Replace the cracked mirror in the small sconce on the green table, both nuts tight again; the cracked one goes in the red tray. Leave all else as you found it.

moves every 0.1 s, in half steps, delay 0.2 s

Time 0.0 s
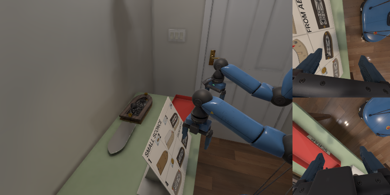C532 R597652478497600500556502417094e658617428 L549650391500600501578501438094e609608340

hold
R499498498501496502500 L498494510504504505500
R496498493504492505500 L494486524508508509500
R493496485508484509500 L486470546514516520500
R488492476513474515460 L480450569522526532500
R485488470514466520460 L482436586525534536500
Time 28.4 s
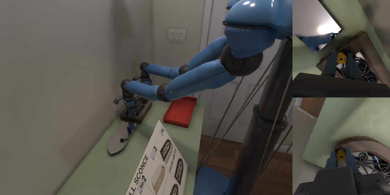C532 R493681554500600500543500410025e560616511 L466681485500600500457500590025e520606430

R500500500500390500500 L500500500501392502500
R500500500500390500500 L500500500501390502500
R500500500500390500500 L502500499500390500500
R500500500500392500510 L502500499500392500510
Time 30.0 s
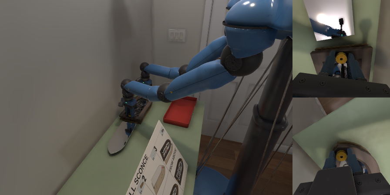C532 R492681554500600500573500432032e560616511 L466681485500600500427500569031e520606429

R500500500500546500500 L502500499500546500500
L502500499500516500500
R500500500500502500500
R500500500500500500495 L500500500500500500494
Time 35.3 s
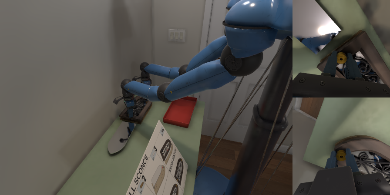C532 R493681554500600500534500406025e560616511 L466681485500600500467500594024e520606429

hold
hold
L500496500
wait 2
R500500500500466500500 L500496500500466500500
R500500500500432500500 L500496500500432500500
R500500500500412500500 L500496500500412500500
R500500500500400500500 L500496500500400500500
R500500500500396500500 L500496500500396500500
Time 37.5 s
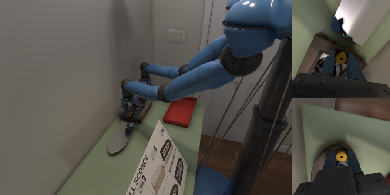C532 R492681554500600500600500492032e560616511 L466681485500600500400500509031e521606429

R500500500500608500489 L500498500500608500489
R500498500500598500500 L500500500500598500500
R500498500500576500500 L500500500500576500500
R500498500501514502500 L502500499500514500500
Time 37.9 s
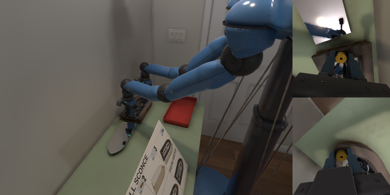C532 R492681554500600500561500421032e560616511 L466681485500600500439500580031e520606429

R502500499501448502500 L502500499501448502500
R502500499500412500500 L500498500501412502500
R500500500500396500500 L500498500500396500500
R500500500500390500495 L500498500500390500495
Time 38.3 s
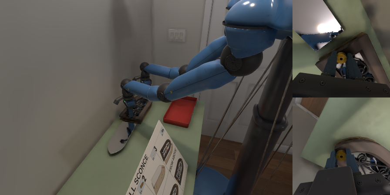C532 R492681554500600500550500414025e560617511 L466681485500600500450500587025e521606429

R500500500500390500500 L500498500500390500500
R500500500500390500500 L500498500500390500500
R500500500500392500510 L500498500500392500510
R500500500500402500507 L500498500500402500507
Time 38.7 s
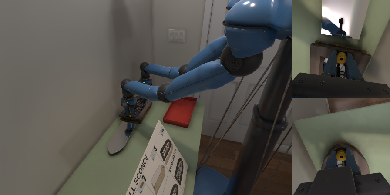C532 R492681554500600500594500467025e560616511 L466681485500600500406500534024e520606429

R500500500500424500500 L500500500500424500500
R500500500500484500500 L500500500500484500500
R500500500500548500500 L500500500500548500500
R500498500500586500500 L500498500500586500500
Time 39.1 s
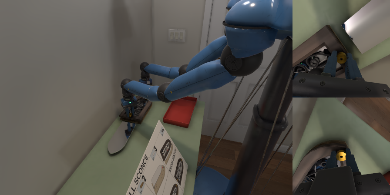C532 R493681554500600500589500547029e560616511 L466681485500600500411500454025e520606429

R502498499500600500500 L502498499500600500500
R502500499500604500500 L502500499500604500500
R502500499500604500500 L502500499500604500500
R500498500500604500500 L500498500500604500500
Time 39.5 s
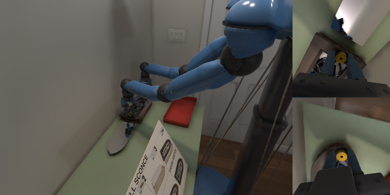C532 R492681554500600500600500504032e560616511 L465681485500600500400500496031e520606429

R500500500500602500489 L500500500500602500489
R500500500500594500500 L500500500500594500500
R500500500500578500500 L500500500500578500500
R500498500500546500500 L500498500500546500500
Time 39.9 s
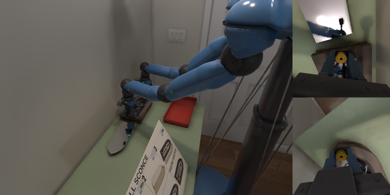C532 R493681554500600500573500432032e560616511 L466681485500600500427500569031e520606429

R500498500500516500500 L500498500500516500500
hold
hold
hold
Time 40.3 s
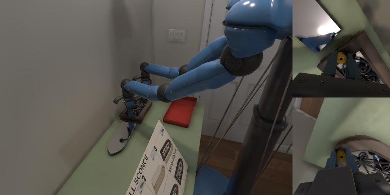C532 R493681554500600500534500406025e560616511 L466681485500600500467500594024e520606429

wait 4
R500496500
hold
hold
R500496500500466500500 L500498500500466500500
R500496500500432500500 L500498500500432500500
R500496500500412500500 L500498500500412500500
R500496500500402500500 L500498500500400500500
R500496500500396500500 L500498500500396500500
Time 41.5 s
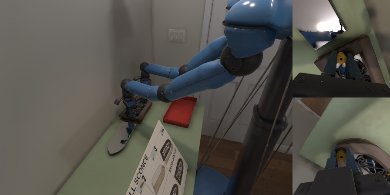C532 R493681554500600500557500418025e560616511 L466681485500600500444500583024e520606429

R500496500500394500500 L500498500500396500500
R500496500500394500500 L500498500500394500500
R500496500500398500510 L500498500500396500510
R502496499501408502507 L500498500500406500507
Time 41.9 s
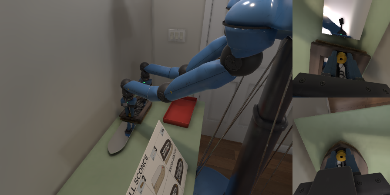C532 R492681554500600500598500480025e560616511 L466681485500600500402500520024e520606429

R502496499501428502500 L500498500500428500500
R502500499500488500500 L502500499498490501500
R500500500499552498500 L502500499498552501500
R500500500499590498500 L502500499500588500500
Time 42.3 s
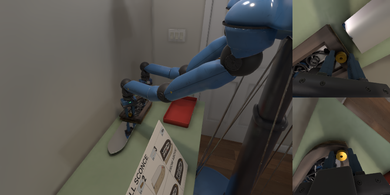C532 R492681554499600500588501547035e560617511 L465681485500600500411500453034e520606429

R501500497500604500500 L499500498500604500500
R501500497500608500500 L499500498500610500500
R502500499500610500500 L502498499500610500500
R500500500500610500500 L502500499500610500500
